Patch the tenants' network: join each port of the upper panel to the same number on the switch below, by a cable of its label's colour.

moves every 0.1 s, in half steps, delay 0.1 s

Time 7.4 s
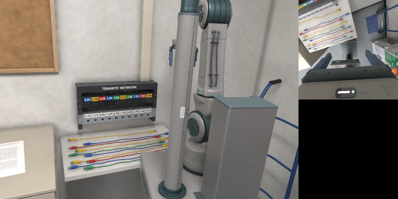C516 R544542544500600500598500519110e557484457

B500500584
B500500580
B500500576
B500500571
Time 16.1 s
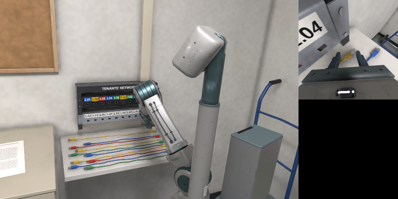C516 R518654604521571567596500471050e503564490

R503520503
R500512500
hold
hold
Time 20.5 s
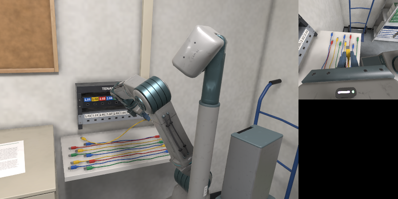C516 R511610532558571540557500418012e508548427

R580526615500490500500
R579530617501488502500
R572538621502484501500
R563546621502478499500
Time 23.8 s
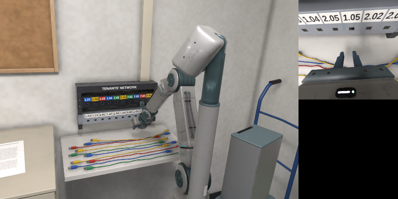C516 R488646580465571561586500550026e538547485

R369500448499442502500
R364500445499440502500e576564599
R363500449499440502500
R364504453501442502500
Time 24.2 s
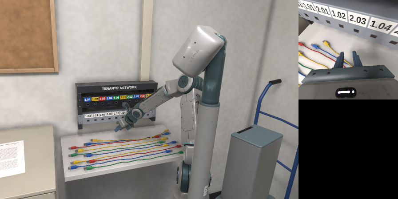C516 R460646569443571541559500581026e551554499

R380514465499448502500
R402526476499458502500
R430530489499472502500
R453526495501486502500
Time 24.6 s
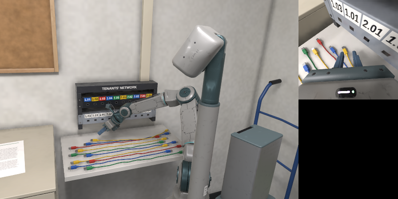C516 R437650563432571519528500596026e554576520

R475516499
hold
R498502501
hold
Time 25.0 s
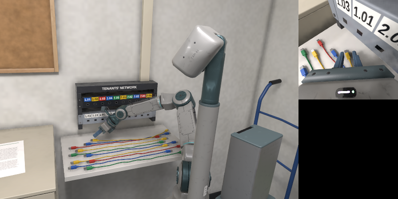C516 R432653562431571517524500597026e550582524

hold
hold
R497512497500498500500
R495522495500496500500
R495526495500496500500
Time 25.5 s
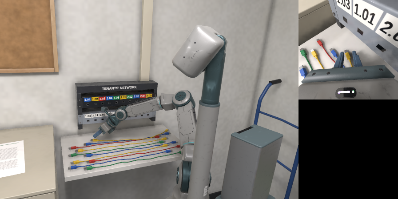C516 R431654562431571516523500597026e550583524

R498520499
R499512498
hold
hold
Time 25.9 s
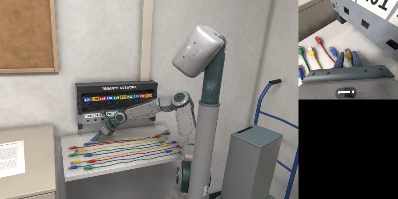C516 R431658562431571516522500598026e548585525

hold
R500502500
R500506500
R500508500
R500508500
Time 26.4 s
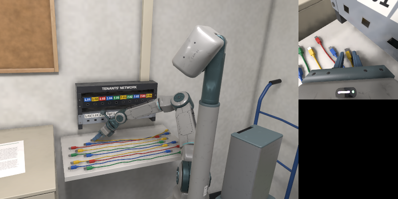C516 R431659562431571516522500598026e548585525

R500508500
R500508500
R500508500
R500506500e502510506
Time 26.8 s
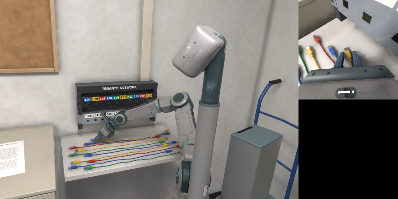C516 R431660562431571516522500598026e548585526

R500506500e504510505
R500500500e500500500
Re498496499
hold
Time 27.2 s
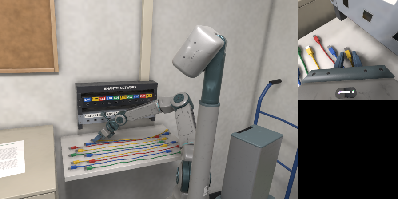C516 R431661562431571516522500597026e548586526

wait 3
R496500501
R494500502
R494502502
R496504501
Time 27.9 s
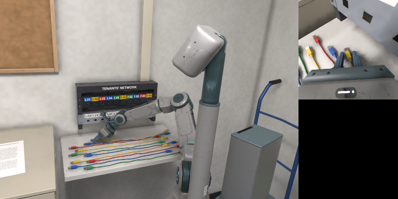C516 R430661562431571516522500597026e548586526

hold
hold
R498504501500500500473
hold
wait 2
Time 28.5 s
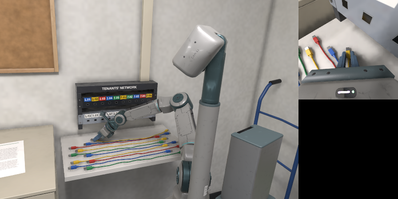C516 R430661562431571516523500597013e547586526

hold
hold
R501486498
R505464495499502498500
R511444495499518498500
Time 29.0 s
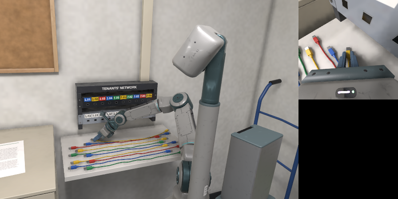C516 R430660562431571516522500597013e548586526

R514440492500538500500
R520440488500552500500
R526440489499558498500
R535440490499560498500e419398344
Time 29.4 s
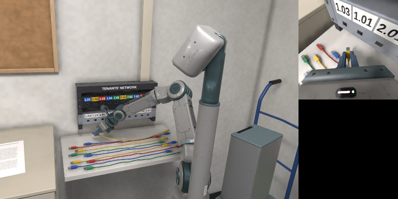C516 R433649560437571531544500590013e540564509

R541440490499562498500e434428356
R545444496500562500500e450452381
R540450501500560500500
R528466517499550498500
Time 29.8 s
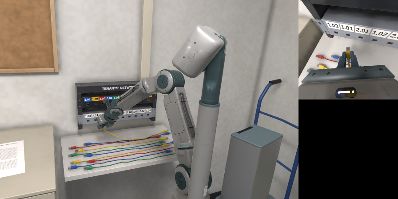C516 R441636559455571554577501563013e526548480

R512482528501540498500
R501496533499526498500
R494504529
R495504520500502500500
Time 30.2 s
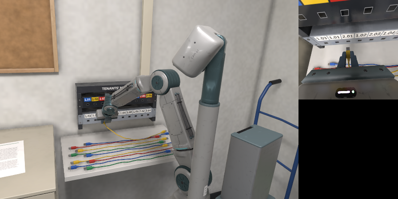C516 R444630563473571565592500538012e520548476

hold
hold
hold
hold
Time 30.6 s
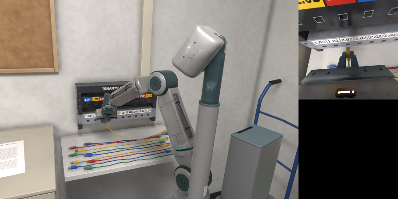C516 R444631566474571565593500537012e519549478

R496498509
R491498519
R490498522
R492500517
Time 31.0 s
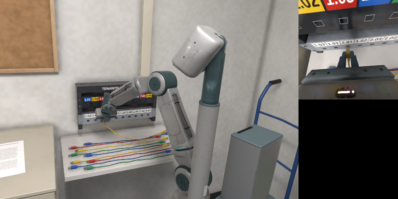C516 R443631568474571565593500537012e519550479

R495498512
R494498510
R496498507502500501500
hold
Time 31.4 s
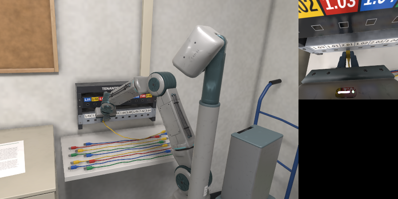C516 R442631570474571565593500537012e518551481

R497498505
hold
hold
R494498510502500501500
R492498517503500503500
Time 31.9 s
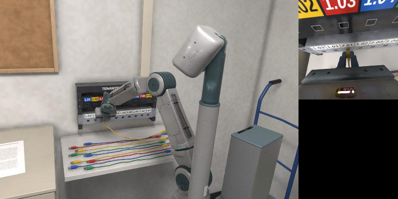C516 R442631570474571565593500537012e518551481

R491498519
R490498522505498503500
R488498524
R490498522
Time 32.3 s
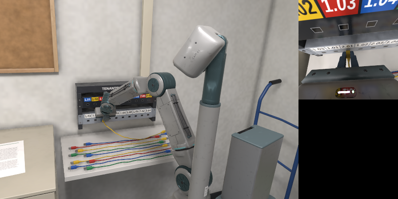C516 R442631571474571566593500537012e517552482

R489498520505500503500
hold
hold
R494498508503498503500
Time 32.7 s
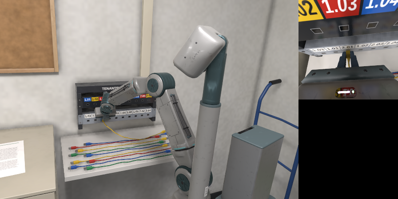C516 R442631572475571566593499537012e517552482

R499498498501498502500
R501498496
hold
hold
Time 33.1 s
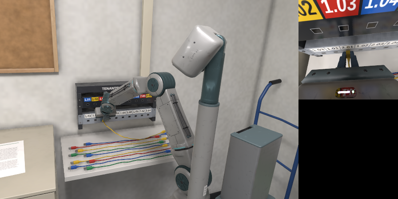C516 R442631572474571566593500537012e517551482

R500498500
R500498500500500500510
R500498500500500500509
hold
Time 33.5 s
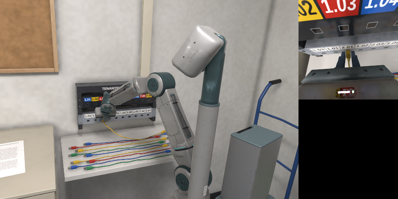C516 R441631571474570566593500537022e517552482

hold
R501498498
R503488487
R503476474500496500500
R496472464496480499500
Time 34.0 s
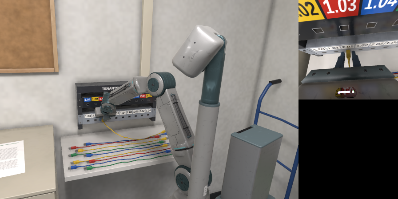C516 R442630570474570566593500537021e518551481

R489478460491462496500
R476484461490450493500
R466490460490444493500
R458500462490442493500
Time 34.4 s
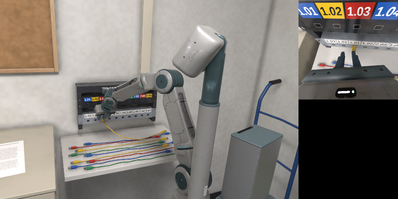C516 R439625562462574555582500557021e526548482

R459510466491440490500
R462522469493440490500e531550587
R470532475493440490500
R478544481495442489500
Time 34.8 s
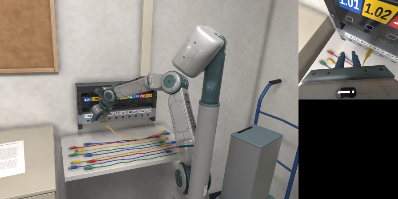C516 R431627555449580531551499586021e534555496

R482550486496440487500
R487554489498440486500
R492556494499442488500
R495556495501446487500
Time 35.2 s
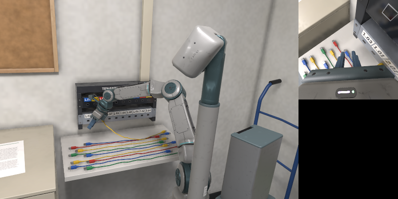C516 R427637552449586506511500599021e535569513

R495552495501448489500
R496546495502456491500
R499540498502468493500
R498534499503482495500
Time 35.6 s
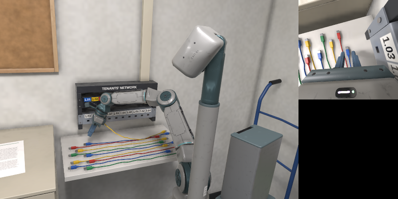C516 R426648551457590488474500597021e530583521

R498528499
R500516500
hold
hold
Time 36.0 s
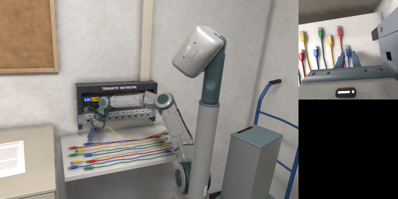C516 R425654550460591486467500594021e527587523

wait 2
R498502499500506500505
R497506497498514501500
R496512495498524501500
R497516497500530500500e504482493
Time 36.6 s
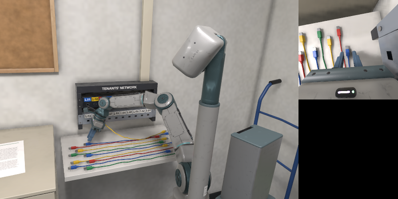C516 R425654550460591488471500596026e528586522

R497516497500530500500
R497516497500526500500
R497518497500516500500
R497518497500508500491
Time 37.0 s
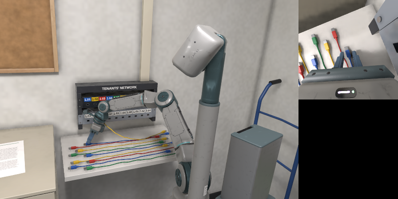C516 R424658550458591496491500600026e528582520

hold
hold
hold
R501500502
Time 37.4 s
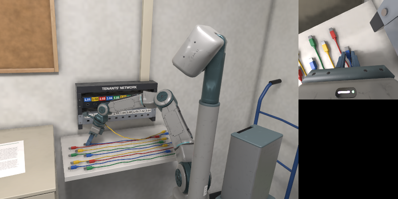C516 R424660549458591497495500600017e527582520

R499500513
R500502521
R501508516
R500512508
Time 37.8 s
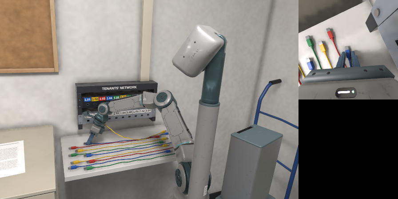C516 R424660552458591497495500600017e527583521

hold
R500506500500500500482
hold
hold
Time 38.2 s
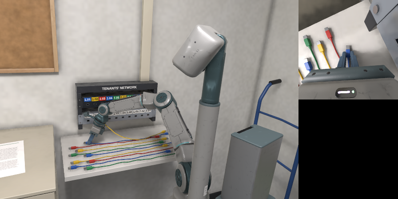C516 R424661552457590498495500600013e526584521

hold
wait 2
R507490488
R514474475500504500500
R519452465500522500500
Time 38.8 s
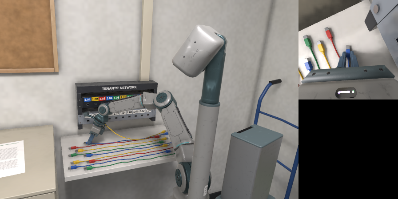C516 R424661552458591498495500600013e527583521

R525440462500542500500
R531426464504558499500
R533428468501560498500
R533430484499562498500
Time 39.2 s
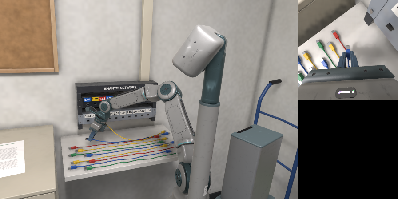C516 R429649544458590509521500598013e530566509

R534428497498564501500
R531428514498566501500e495456431
R523438531499564498500e486476452
R510458551499562498500
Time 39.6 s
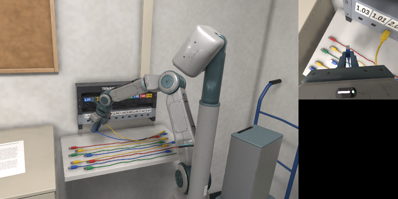C516 R436635543466590526562501579012e530552491

R497480563500558500500
R488502562500550500500
R485510550502540499500
R486512537502524499500
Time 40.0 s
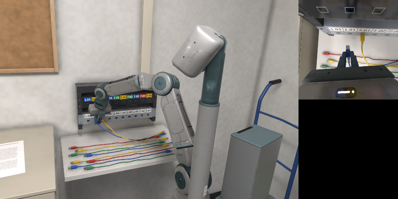C516 R437629555480591537588500547012e522554490

R487510529500510500500
R494506516
R498502507
R500500500
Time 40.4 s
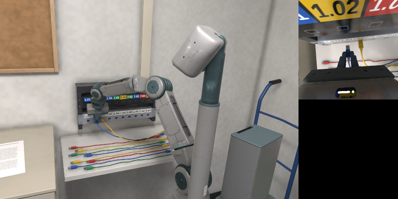C516 R434631561484591539593500537012e516559493

hold
hold
R501502502
R500504506
R496504509500502500500
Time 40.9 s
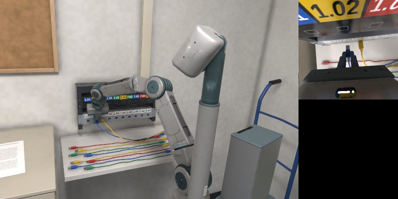C516 R434631561484591539593500537012e516559493

R494502510
R495500512
R497500513
R497500511
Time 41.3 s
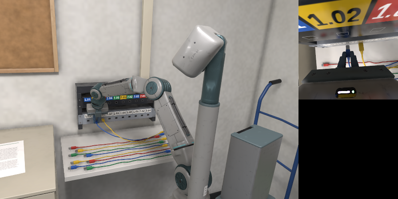C516 R433632563485591539593500536012e515560494

R496500509
R498500507
hold
hold
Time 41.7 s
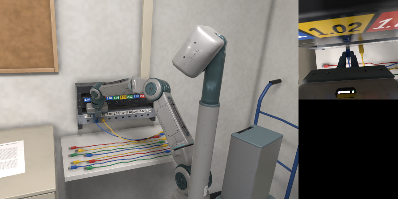C516 R433632564485591539593500536012e514561495

R496500509502500501500
R494500516504500501500
R493500519
R493500519
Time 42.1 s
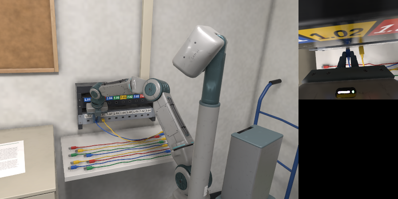C516 R432632565485591540593499536012e514562496

R491500521503500503500
R492500523505500505500
hold
hold
